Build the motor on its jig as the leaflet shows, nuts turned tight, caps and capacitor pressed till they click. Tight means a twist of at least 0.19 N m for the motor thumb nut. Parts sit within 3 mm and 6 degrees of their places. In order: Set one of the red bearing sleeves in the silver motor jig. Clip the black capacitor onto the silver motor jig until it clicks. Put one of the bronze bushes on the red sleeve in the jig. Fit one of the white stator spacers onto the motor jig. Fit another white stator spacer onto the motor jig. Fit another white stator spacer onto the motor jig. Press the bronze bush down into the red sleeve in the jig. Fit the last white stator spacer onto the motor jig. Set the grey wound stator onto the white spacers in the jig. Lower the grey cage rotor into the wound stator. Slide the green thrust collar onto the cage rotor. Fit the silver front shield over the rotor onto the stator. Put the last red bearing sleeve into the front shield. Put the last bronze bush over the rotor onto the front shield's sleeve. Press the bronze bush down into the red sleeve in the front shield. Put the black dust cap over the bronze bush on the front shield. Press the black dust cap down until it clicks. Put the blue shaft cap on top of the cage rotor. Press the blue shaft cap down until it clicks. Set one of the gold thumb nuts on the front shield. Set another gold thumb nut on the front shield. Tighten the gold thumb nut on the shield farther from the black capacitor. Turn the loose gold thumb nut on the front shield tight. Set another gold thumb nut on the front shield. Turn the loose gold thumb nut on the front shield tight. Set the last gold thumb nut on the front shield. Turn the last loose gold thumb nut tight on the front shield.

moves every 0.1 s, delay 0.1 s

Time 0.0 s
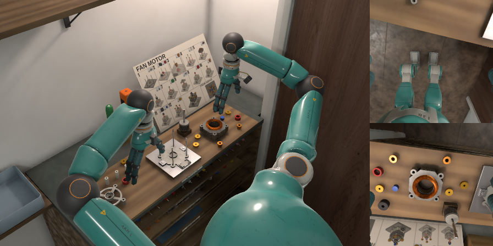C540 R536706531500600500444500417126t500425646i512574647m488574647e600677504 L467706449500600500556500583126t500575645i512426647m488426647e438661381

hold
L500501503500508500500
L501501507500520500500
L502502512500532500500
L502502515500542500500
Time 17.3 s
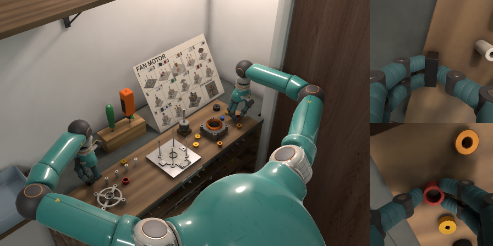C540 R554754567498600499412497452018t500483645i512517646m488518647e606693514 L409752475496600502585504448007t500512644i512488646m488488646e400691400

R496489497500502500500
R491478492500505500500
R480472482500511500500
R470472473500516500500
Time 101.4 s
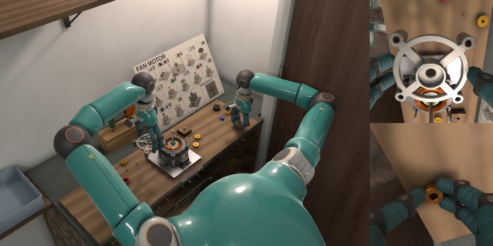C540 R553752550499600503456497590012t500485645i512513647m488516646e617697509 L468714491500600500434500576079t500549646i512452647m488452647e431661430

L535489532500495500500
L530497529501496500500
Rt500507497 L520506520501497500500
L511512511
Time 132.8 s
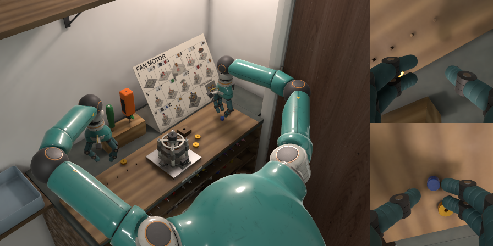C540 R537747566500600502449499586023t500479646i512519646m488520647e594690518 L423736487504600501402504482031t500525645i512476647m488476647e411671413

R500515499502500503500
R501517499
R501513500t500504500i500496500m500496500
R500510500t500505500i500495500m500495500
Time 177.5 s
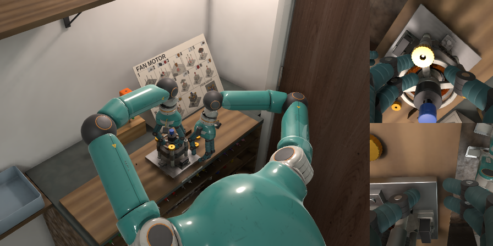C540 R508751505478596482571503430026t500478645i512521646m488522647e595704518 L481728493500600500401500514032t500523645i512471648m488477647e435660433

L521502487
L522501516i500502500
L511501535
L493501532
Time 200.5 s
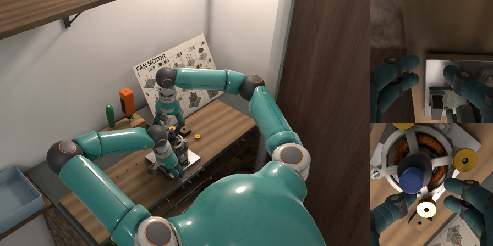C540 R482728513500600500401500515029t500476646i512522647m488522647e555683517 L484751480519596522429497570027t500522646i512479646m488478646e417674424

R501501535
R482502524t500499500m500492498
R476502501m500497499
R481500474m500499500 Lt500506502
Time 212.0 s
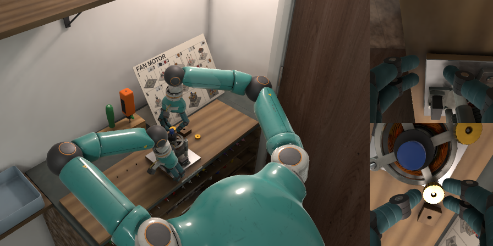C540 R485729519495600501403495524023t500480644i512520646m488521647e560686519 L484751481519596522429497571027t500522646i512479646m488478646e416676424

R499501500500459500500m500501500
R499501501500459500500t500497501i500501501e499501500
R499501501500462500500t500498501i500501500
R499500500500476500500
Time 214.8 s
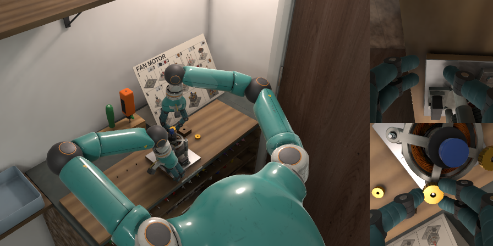C540 R484729519494600499401494489014t500484645i512516646m488515647e560687519 L484751481519596522429497571027t500522645i512479646m488478646e416676424

R499500501t500534480i500473487m500473486
hold
hold
Rt500518492i500486495m500486495
R499499501t500499500i500499500m500499500 Lt500503502
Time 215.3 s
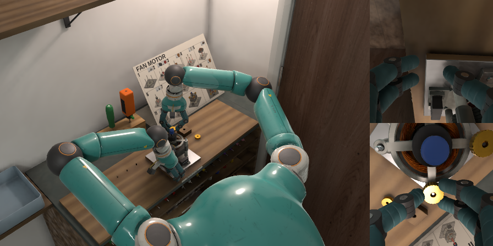C540 R484729519494600500400494501014t500484645i512516646m488514646e560687519 L484751481519596522429497571027t500522645i512479646m488478646e416676424

Rt500499500i500501500m500501500
Rt500498500i500503500m500503500
R500499501t500498499i500504499m500503499
R500498500t500498499m500503499
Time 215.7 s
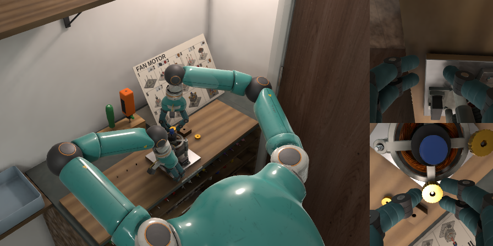C540 R484729519494600500400494501020t500481645i512518647m488517647e560687519 L484751481519596522429497571027t500522645i512479646m488478646e416676424

R500493500t500498500i500502500
R501489502t500496500i500504500m500505500
R507489507500496499500m500505501
R517494513500490499500t500497500i500503500
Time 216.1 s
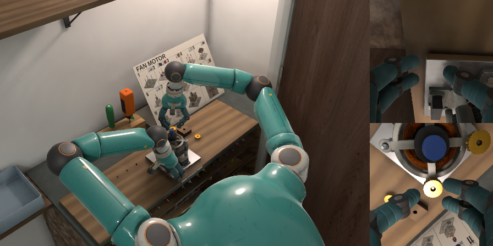C540 R485725519494600500400494501026t500478645i512522646m488520646e560686519 L484751481519596522429497571027t500522645i512479646m488478646e416676424

R527504521500485499500
R534514526500482499500t500499501m500501500e532505504
R536523527500481499500
R533530524500482499500
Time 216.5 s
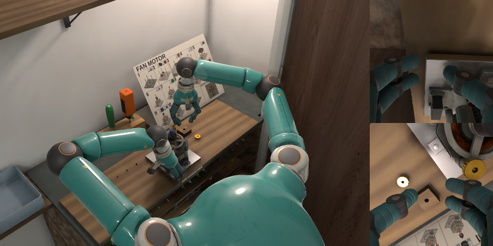C540 R499729530496600499403496475031t500476646i512524646m488523647e573687520 L484751481519596522429497571027t500522646i512479646m488478646e417675424

R526537519500486498500
R518538514500490499500
R510533508500494499500
R504524504
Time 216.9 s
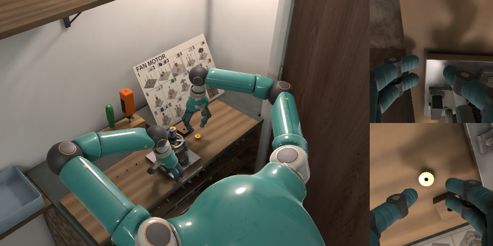C540 R508743536498600499408497460031t500475646i512524646m488523647e580693521 L484751481519596522429497571027t500522646i512479646m488478646e417675424

R500513501
R499505500
hold
hold
R501507501500500501500
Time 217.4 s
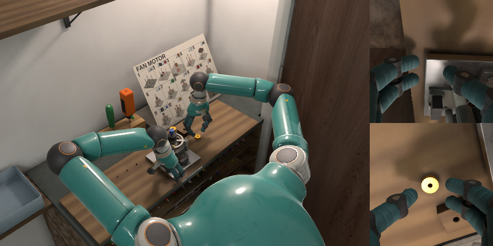C540 R508747536498600499409498459031t500475646i512524646m488523647e581696521 L484751481519596522429497571027t500522646i512479646m488478646e417675424

R502514501
R502515501
R500513501t500505500i500497501m500496500
R500510500t500506500i500496501m500495500e500499500
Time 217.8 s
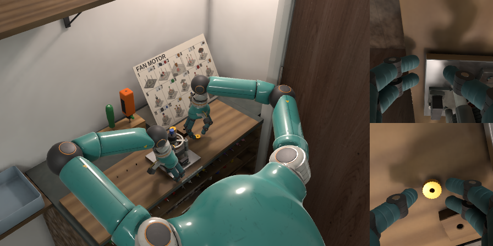C540 R509752536497600499409497459031t500476646i512524646m488523647e583698521 L484751481519596522429497571027t500522646i512479646m488478646e417675424

R500507500t500506500i500495500m500495500e500499500
Rt500506500i500494500m500495500
R499502501t500506500i500494500m500495500 Lt500502501
Rt500501500i500494500m500499500
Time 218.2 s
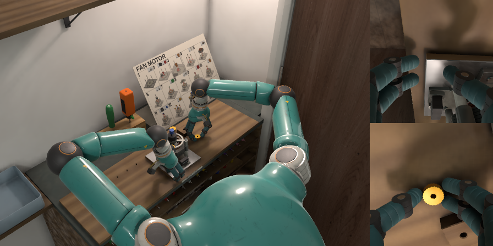C540 R509754536497600499409497459019t500482646i512518647m488519647e583698521 L484751481519596522429497571027t500522646i512479646m488478646e417675424

Rt500502499i500499499m500498499
Rt500506497i500497498m500495498
Rt500510496i500495498m500493498
Rt500509497
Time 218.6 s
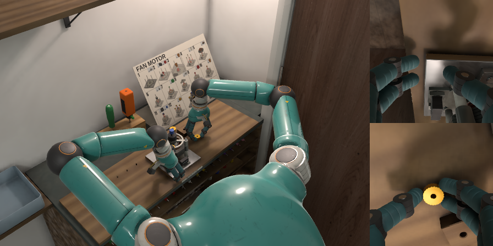C540 R509754536497600499409497459017t500483646i512517647m488518647e583698521 L484751481519596522429497571027t500522645i512479646m488478646e417675424

hold
R499499500i500494498m500493498
R498489497500505500500
R496477492500512500500t500508497
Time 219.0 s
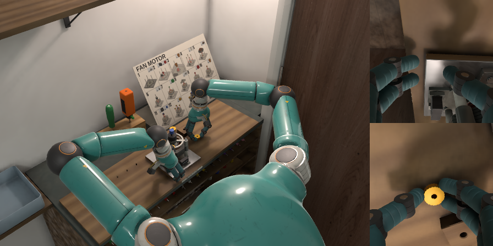C540 R509754536497600499408497460016t500484646i512517647m488518647e583697521 L484751481519596522429497571027t500522645i512479646m488478646e417675424

R492468483500524500500 Lt500503502
R489466474500536499500m500492497
R487467469500543499500t500509497e489481499
R487470468500545500500t500510496i500493497m500491497
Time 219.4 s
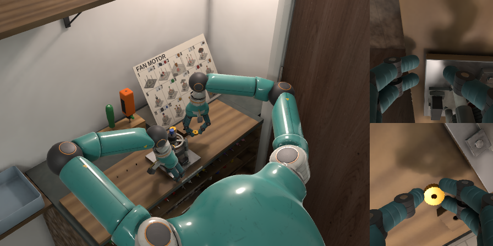C540 R506742529497600500400497492016t500484646i512516647m488518647e581693521 L484751481519596522429497571027t500522645i512479646m488478646e417675424

R487472468500545500500
R486474468500545500500i500493498
R486476470500543500500 Lt500502502
R488479473500539500500
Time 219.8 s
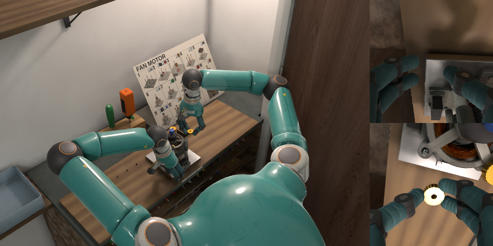C540 R500730515498600502416497554016t500484645i512516646m488518647e574686520 L484751481519596522429497571027t500522645i512479646m488478646e417675424

R491483479500531500500e487484496
R494489486500522500500
R496495493499512501500
Lt500503502
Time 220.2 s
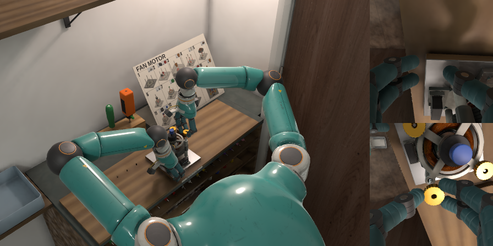C540 R496722505499600503451497587016t500484645i512516647m488518647e568679518 L484751481519596522429497571027t500522645i512479646m488478646e417675424

R500500501500500500500
R500500501
R499502501
R499508501
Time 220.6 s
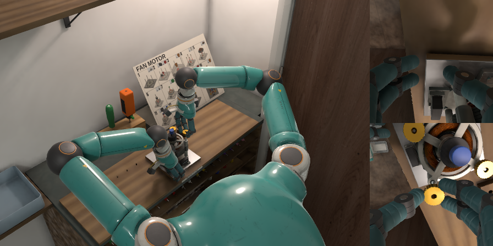C540 R496722505498600503452496588016t500484645i512516647m488518647e568679518 L484751481519596522429497571027t500522645i512479646m488478646e417675424

R500514502501500499500
R501514502
R500511501
R499508501
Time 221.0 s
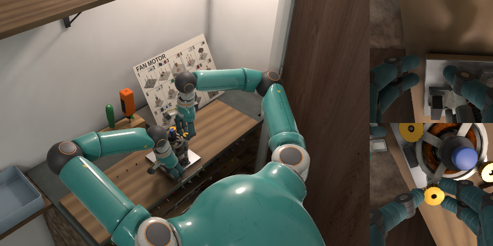C540 R497726505499600504452496588016t500484645i512516647m488518647e568681519 L484751481519596522429497571027t500522645i512479646m488478646e417675424

R499506501500503500500
R499504501500518500500
R499502501500535500500
R499501501500544500500
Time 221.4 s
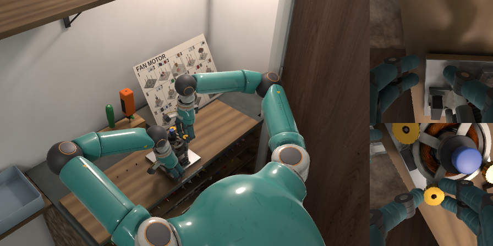C540 R496728505500600504468496595016t500484645i512516647m488518647e568682519 L484751480519596522429497571027t500522646i512479646m488478646e417675424

R500501501500542499500e497493498
R500501501500527499500
hold
R501501500500502500500
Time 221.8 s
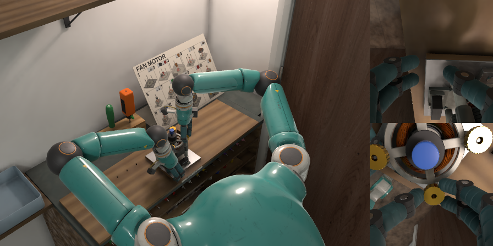C540 R496728505502600504516496599016t500484645i512516647m488518647e567680518 L484751481519596522429497571027t500522645i512479646m488478646e417675424

hold
hold
R500500501500500500500
hold
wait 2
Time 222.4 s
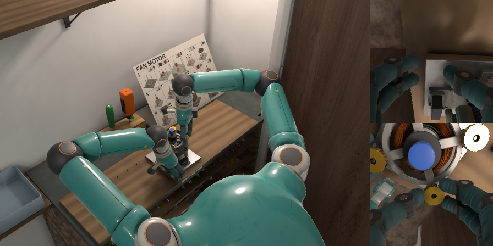C540 R496728505502600504517496598016t500484645i512516647m488518647e567680518 L484751481519596522429497571027t500522645i512479646m488478646e417675424

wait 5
Rt500504499i500497499m500496499
Rt500499500i500501500m500501500
Rt500498500i500502500m500502500
Rt500497500i500503500m500503500
Rt500497500i500504500m500504500
R499501501t500495500i500504500m500503500
Rm500501500
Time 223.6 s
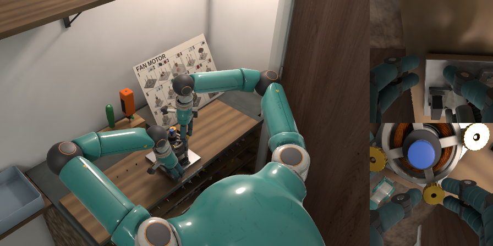C540 R496728505502600504517496598025t500479646i512521647m488522647e567680518 L484751481519596522429497571027t500522645i512479646m488478646e417675424

hold
hold
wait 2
R510501504497499501500
R516501507496498502500
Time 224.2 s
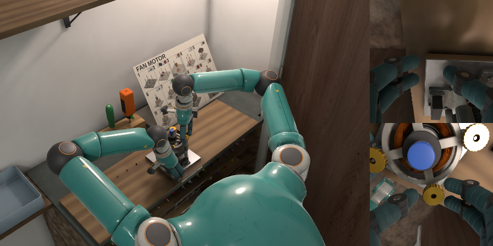C540 R496728505502600504517496599028t500477646i512522647m488522647e569680519 L484751481519596522429497571027t500522645i512479646m488478646e417675424

R497501512497499502500
R473501511 Lt500503501
R470501496
R486501480t500505499
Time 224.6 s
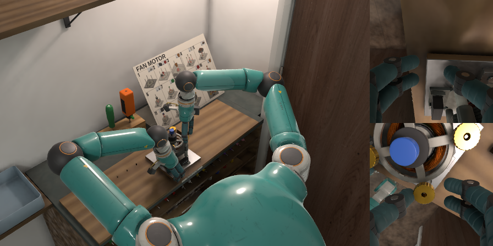C540 R493728508500600500515500599031t500474646i512522647m488522647e564682519 L484751480519596522429497571027t500523645i512479646m488478646e417675424

R514500478
R533500489t500501500 Lt500503502
R530501507m500490498
R514502521i500493498m500493498
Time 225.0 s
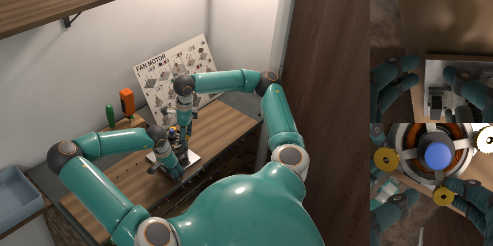C540 R499728503499600501515500599033t500477646i512529648m488525647e572681519 L484751481519596522429498571026t500522645i512479646m488478646e417675424

R486501523i500494499m500498500e490501500 Lt500503502
R467501513i500498500e468498498
R469500494t500503499m500501500 Lt500502502
R487501479t500506498
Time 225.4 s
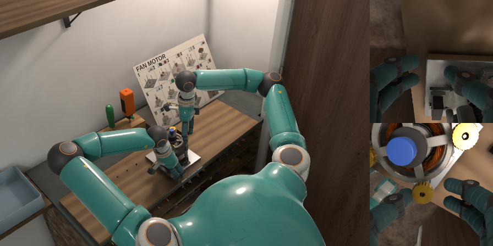C540 R495728508500600499515501599033t500472647i512522647m488522647e567681519 L484751480519596522429497571028t500523645i512479646m488478646e417676424

R514500478t500502499
R533500488
R530501507m500490498
R514502521m500493499
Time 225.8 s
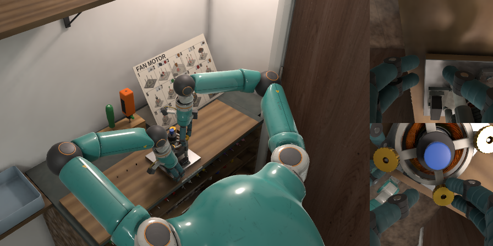C540 R497728502499600501515499599034t500477645i512529648m488527647e569681519 L484751481519596522429498571026t500521645i512479646m488478646e416676424

R486501523i500494498m500498500
R467501512i500498499
R469500493 Lt500502502
R487502479t500506499
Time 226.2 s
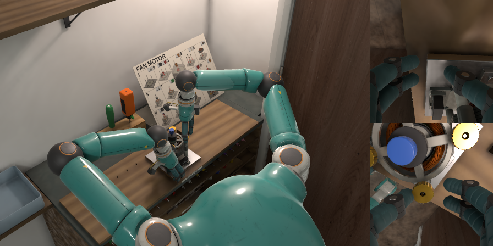C540 R495728508500600499515501599032t500472646i512521646m488521647e567682519 L484751480519596522429497571028t500523646i512479646m488478646e417676424

R514501478t500502500e511495500
R533500488e531495501
R530501507m500490498
R515503521t500499500m500493499
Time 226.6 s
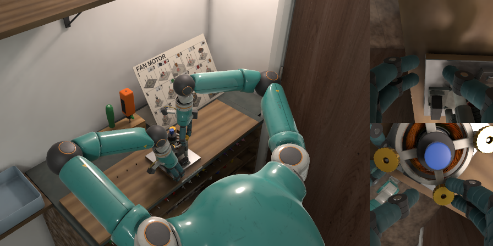C540 R499729503499600501515499599033t500477645i512529648m488525647e572681519 L484751481519596522429497571026t500521645i512479646m488478646e416675424

R486500522i500494499m500498499
R467501512i500498500
R469501493m500501500
R486501479t500506499i500501500 Lt500502501
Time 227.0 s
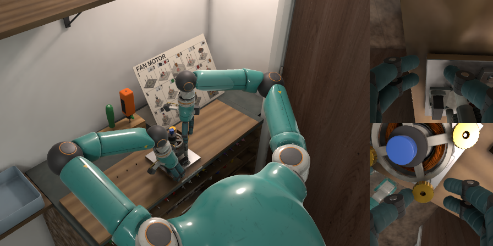C540 R493729508500600500515500599031t500474646i512521646m488521646e564682519 L484751480519596522429497571027t500523646i512479646m488478646e417675424

R514500478t500502500
R533500488
R530502507m500489498
R514502521i500492499e516499500
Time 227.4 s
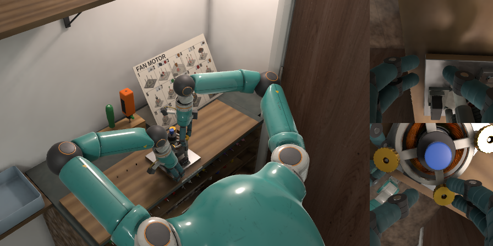C540 R499729503499600501515499599034t500477646i512530648m488525647e572682519 L484751481519596522429497571026t500522645i512479646m488478646e417675424

R486501522i500494499m500498500
R467500512i500498500
R469500493
R487501479t500505499
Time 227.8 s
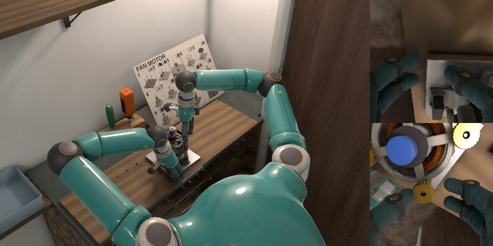C540 R493729508500600500515500599031t500474646i512522647m488522647e564682519 L484751481519596522429497571028t500523645i512479646m488478646e417675424

R514501478
R533501488
R530502507m500489498
R515502521i500492498m500493498
